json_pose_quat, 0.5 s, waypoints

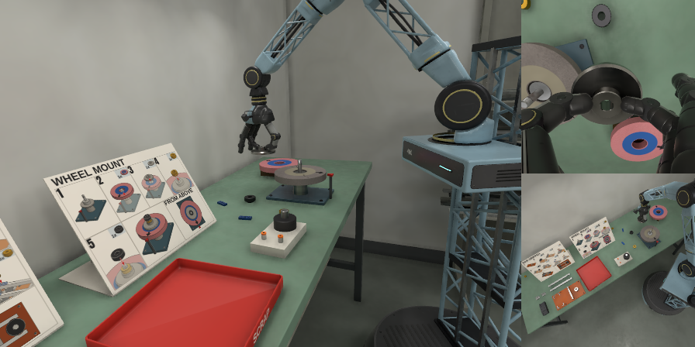R 643 -326 183, -2 1 -100, 75 -66 -2, 34, tips 0 -32 158, 30 94 177, 0 26 160, -30 96 176. Camera 636 943 439, 2 -96 -27, -100 0 -6
{"arm": {"position": [0.643, -0.326, 0.183], "rotation": [0.007, -0.911, -0.412, 0.006], "gripper": 0.034, "thumb": [0.000, -0.032, 0.158], "index": [0.030, 0.094, 0.177], "middle": [0.000, 0.026, 0.160], "ring": [-0.030, 0.096, 0.176]}}

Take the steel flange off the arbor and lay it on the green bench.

{"arm": {"position": [0.704, -0.356, 0.099], "rotation": [-0.004, -0.911, -0.412, -0.001], "gripper": 0.019, "thumb": [0.000, -0.016, 0.151], "middle": [0.000, 0.001, 0.146], "ring": [-0.030, 0.095, 0.176]}}
